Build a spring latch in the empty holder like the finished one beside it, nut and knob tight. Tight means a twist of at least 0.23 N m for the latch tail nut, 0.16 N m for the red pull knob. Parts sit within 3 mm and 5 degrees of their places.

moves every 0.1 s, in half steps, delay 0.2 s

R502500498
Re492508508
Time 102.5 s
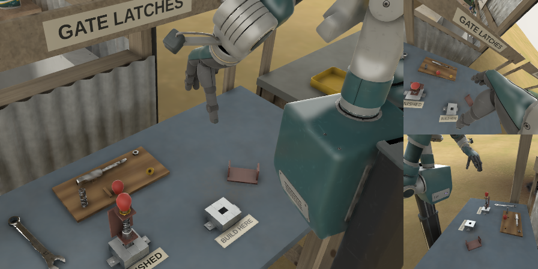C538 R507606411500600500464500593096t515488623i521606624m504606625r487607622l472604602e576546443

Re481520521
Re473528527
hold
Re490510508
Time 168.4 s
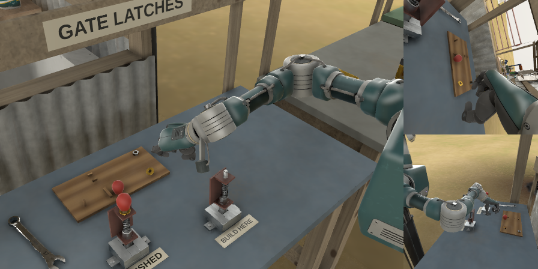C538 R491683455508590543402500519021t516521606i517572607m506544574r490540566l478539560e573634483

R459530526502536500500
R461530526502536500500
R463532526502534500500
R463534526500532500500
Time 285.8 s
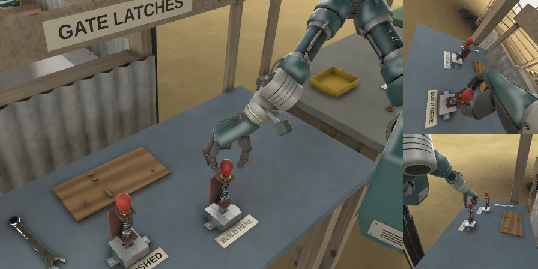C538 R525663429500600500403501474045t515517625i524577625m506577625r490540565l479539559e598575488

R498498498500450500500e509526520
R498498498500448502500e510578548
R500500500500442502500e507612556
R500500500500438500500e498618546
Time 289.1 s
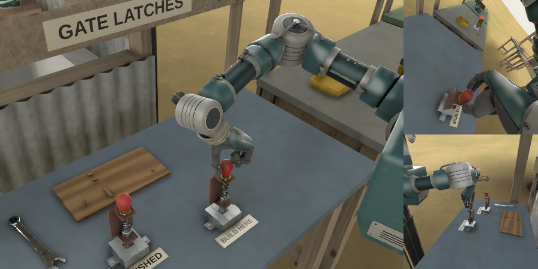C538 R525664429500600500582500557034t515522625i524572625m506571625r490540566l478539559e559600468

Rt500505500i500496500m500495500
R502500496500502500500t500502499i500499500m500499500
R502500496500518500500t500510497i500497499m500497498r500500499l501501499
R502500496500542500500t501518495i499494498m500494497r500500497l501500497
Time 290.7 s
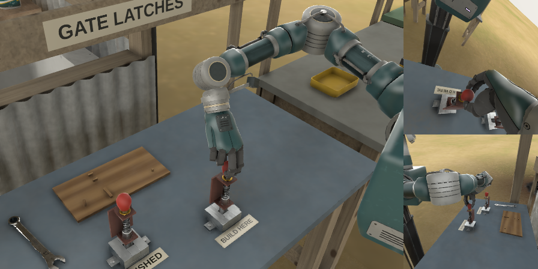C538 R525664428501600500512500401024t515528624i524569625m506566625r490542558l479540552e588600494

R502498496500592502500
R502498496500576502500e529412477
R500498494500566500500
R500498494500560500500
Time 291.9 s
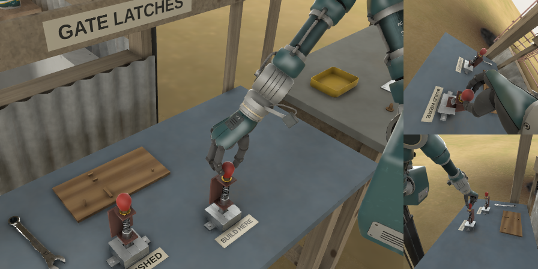C538 R526664428500600500408500460024t515528624i524569625m506566625r490543556l478541551e597563477

R500500494500524500500
R500500496500532500500
R500500498500562498500
R502500498500590498500e451504476
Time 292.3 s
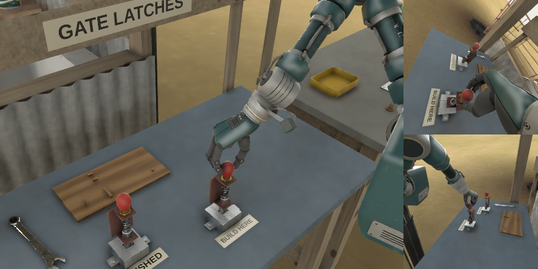C538 R525664428500600500403500477024t515528624i524569625m506566625r490543556l478541551e596568482

R500500496502604500500
R500500494502610500500e418484426
R500500496502614500500e415514442
R502500498502614500500e418548464
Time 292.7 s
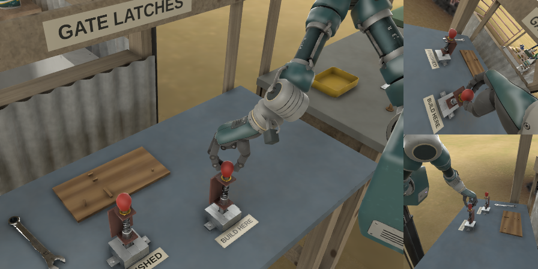C538 R525664428500600500409500541024t515528624i524569625m506566625r490543556l478541551e583567473

R502500500500614500500
R502500498500610498500
R502500494500590498500
R502500494500564498500
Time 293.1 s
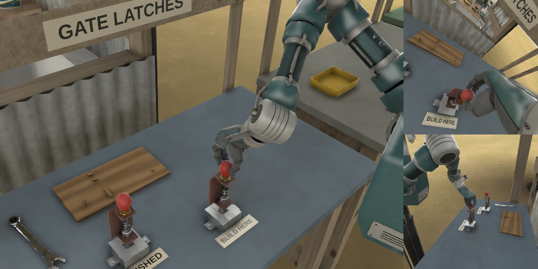C538 R525664428499600500469500595024t515528624i524569625m506566625r490543556l478541551e568575464

R502500496500534500500
R502500498500512500500
hold
hold
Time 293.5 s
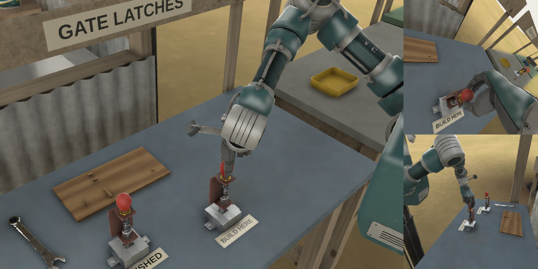C538 R525664428500600500509500600024t515528624i524569625m506566625r490543556l478541551e565577461

R500498498t502514496i498492498m500493497
R500498498502496500500t501505499i499497499m500498499
R500496498502478500500t500499500i500501500m500501500
R500496500500454500500t500499500i501501500e519486515
R500496500500424500500t499499500i500502500m500502500
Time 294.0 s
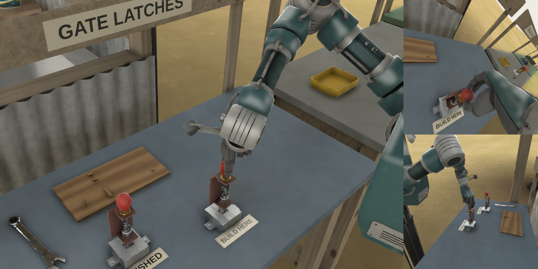C538 R525664428500600500506500600026t515527624i523569625m506566625r490543556l478541551e565576461

R502496500500400500500t499498500i500502500m500503500
R502498500500390500500t500494500i500505500m500507500r500499501l500499501e563494565
R500498502500388500500t500492500i500507500m500509500r500499504l501498503
R500498500500388500500r500499504l501498505e586512582
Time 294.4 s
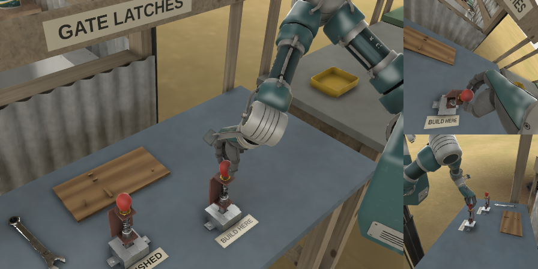C538 R525663428501600500448500585031t515525624i524572625m506569625r490543556l478541551e575573471

R500500498498388500500i500502500l500499503e592520580
R500500498498392502500i500499500r500499505l500500502
R500500498500396502500t500499500m501500500r500499505l500500502e574506543
R500500498500414500500
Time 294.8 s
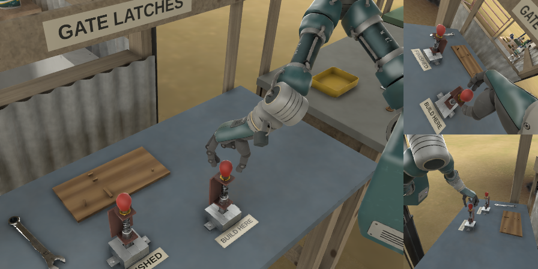C538 R525663429501600500402501520045t515518624i524578625m506577625r490541561l478539555e593577487

R498498496498434500500l500500502e526480499
R498498496498446500500r500500501l500500502
R498496498500450502500e511518516
R498498498500448502500l501500502e510568544
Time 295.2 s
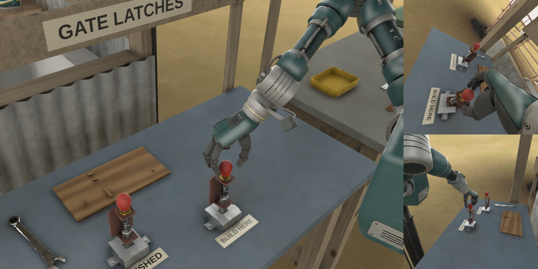C538 R525663429501600500408501462045t515517624i524577625m507577625r490540565l478539557e599574487

R500500500500442500500e507606556
R500500500500438500500e498616546
R502500496500436500500e490614533
R502500494500420500500e471620517
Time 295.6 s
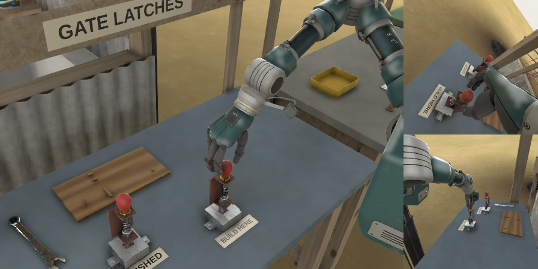C538 R525663429500600500430500429045t515517624i524577625m507577625r490540566l479539560e600592497

R500500496500400500500
R500500498500388500500
R500498496500386502500
R500500494500386502500
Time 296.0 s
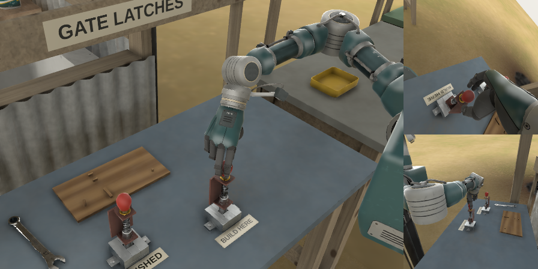C538 R525663429501600500486500401045t515517624i524577625m507577625r490540566l479539560e590611496

R502500494502386502500e413502442
R502500496504386500500e417482436
R500500496504386500500e425476433
R500500496504386502500e437460435
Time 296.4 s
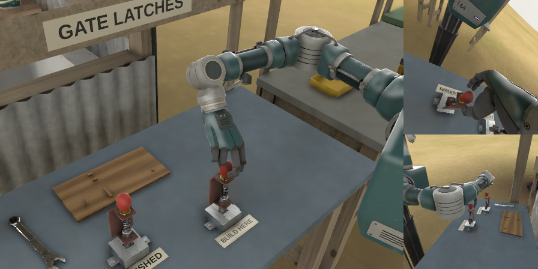C538 R525663429500600499564499423045t515517624i524577625m507577625r490540566l479539560e573613485

R502502498504386502500e447434432
R502500500504386502500e459426436
R502500498502388500500e472448449
R500498498502406500500e482458461
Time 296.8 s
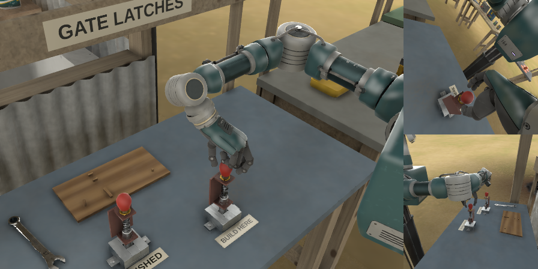C538 R525663428500600499600500497045t515517624i524577625m507577625r490540566l479539560e562602472

R500500498502432500500e493464474
R500500500502462500500
R502500498500486500500
hold
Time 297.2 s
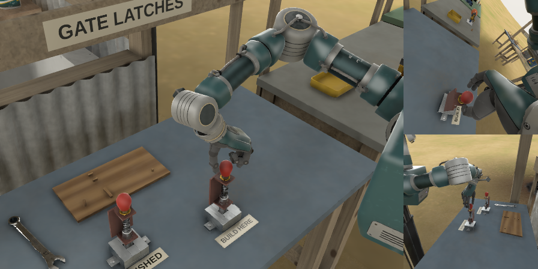C538 R525663428500600500584500555045t515517624i524577625m507577625r490540566l479539560e559595467

hold
R500502496t500502500i500499500m500498500
R500504494t500505500i500495500m500495500
R500504494m500495500
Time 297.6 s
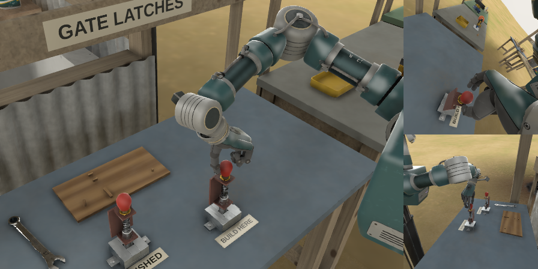C538 R525663429500600500582500557045t515517624i524577625m507577625r490540566l479539560e559595467

Rt500504500i500495500m500495500
Rt500504500i500496500m500495500
Rt500504500i500496500m500495500
Rt500504500i500496500m500495500
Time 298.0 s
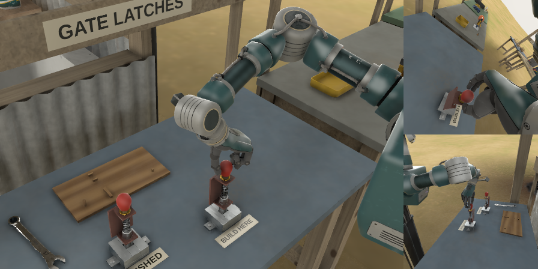C538 R525664428500600500582500557034t515522624i524571625m507571625r490540566l479539560e559596466

R500498498500502502500t500504500i500496500m500495500
R500498496500522502500t499500500i500501500m500495500
R502500496500546500500t500504499i500498499m500498499e502502504
R502500496500572498500t501514496i499494498m499495497r500500498l500500498
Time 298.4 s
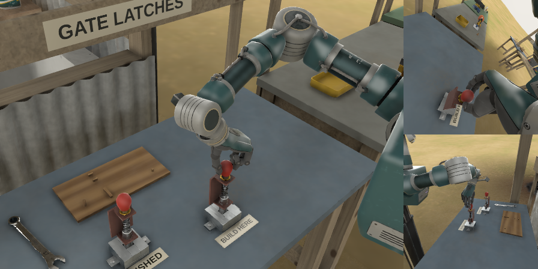C538 R525664428500600500583500555027t515525625i524568626m507566626r490540566l479539560e559596467

R502498498500592500500t503520495i499491498m499493497r500500497
R502500498500602500500t503519495i498490498l501500497e526512539
R504498498500604500500r500500497
R502498498500606500500t504519494i498488497m500492497r500500497l501500497e544498550
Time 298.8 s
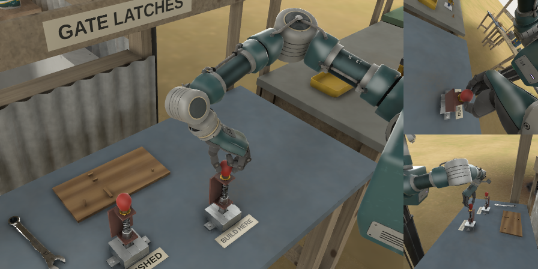C538 R525664428500600500600500501023t514528624i524568625m506564625r490540564l479539558e562598472

R502498498498606500500t504522493i498487496m500491496
R500498498498604502500t504523492i498486496r500500497l500500498e563494557
R502498498500604502500t504524492i498485496m500489496l500500498
R502498498500604500500r500500497l500500498e574484551
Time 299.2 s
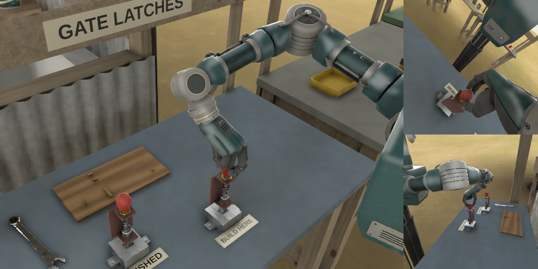C538 R525664428500600500572500431022t514528624i524568625m506563625r491540561l480539555e573597483

R502498498498604500500
R500498498500604502500t505525492r499501498l500501498e578484540
R502498496500604502500
R502498496500600502500e556432499
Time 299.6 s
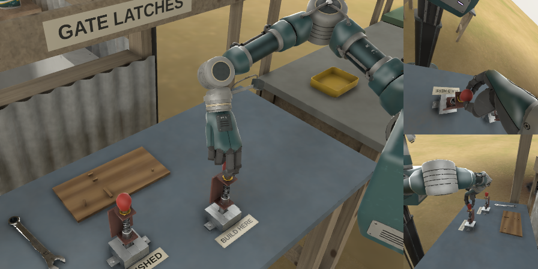C538 R525664428501600501503501400022t514528624i524567625m507563625r491540558l479539553e589593493

R502500494500594502500r500502499l500501499
R502500494500568502500e516402455
R502498494500538502500
R502500496500522500500
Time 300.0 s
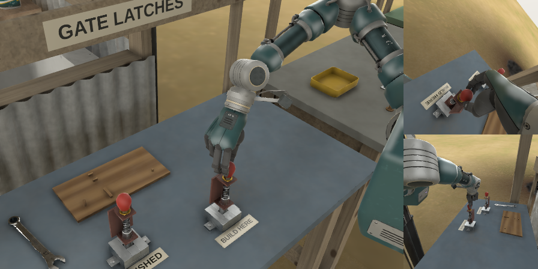C538 R525664428500600500437500422022t514528624i524567626m507563625r490542557l479541551e597576488

R502500498500518500500t505523493m499491496r500501499l500501500
R502500498500516500500t504517495i498488497m499493497
R502500496502516502500
R502500496502516502500
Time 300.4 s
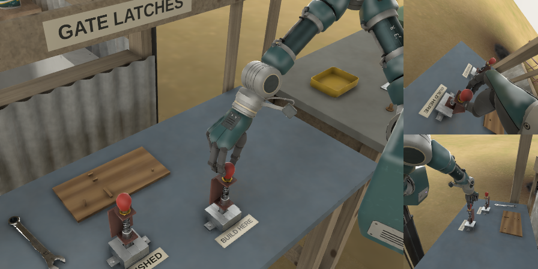C538 R525664428500600500425500434022t515528624i524568626m506563625r490543556l478542551e597567481

R502500496500518500500
R500500498500518500500e492474466
R500500498500518500500m500494497e497484478
R504500498500516500500e499492488
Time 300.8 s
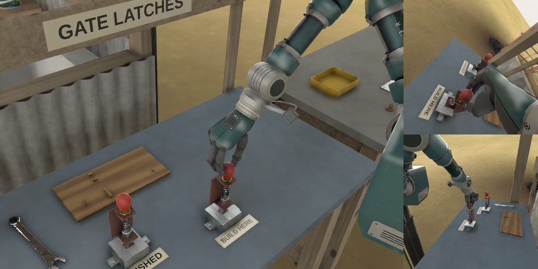C538 R525664428500600500417500444022t515528624i524568626m506563625r490543556l478542551e595558472

R504500496500518500500e500500500
R504502494500530500500e508538548
R500502496500544500500t504520494i498486496m500492497e512570580
R498500500500536502500t504522493i498485496m500491497
